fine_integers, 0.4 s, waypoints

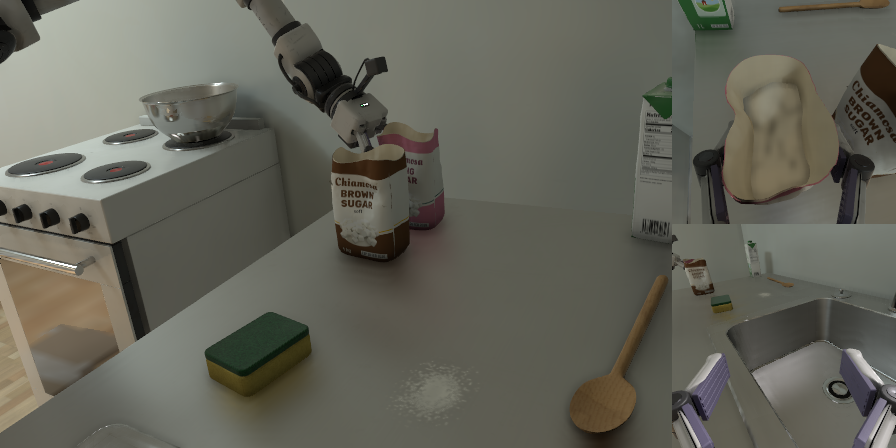R 614 -357 1008, 52 85 -7, 85 -53 -4, 96. L 631 529 1008, 80 -22 -56, -27 -96 0, 68. Camera 1024 -261 1272, -52 77 -37, 85 52 -11
61357,-35708,100768,-16782,-8921,-15269,9600,63141,52896,100775,26454,-3644,14056,6839

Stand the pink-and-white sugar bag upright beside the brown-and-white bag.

61375,-35707,100798,-16775,-8923,-15280,9600,62372,53068,103629,26498,-3479,14133,8612
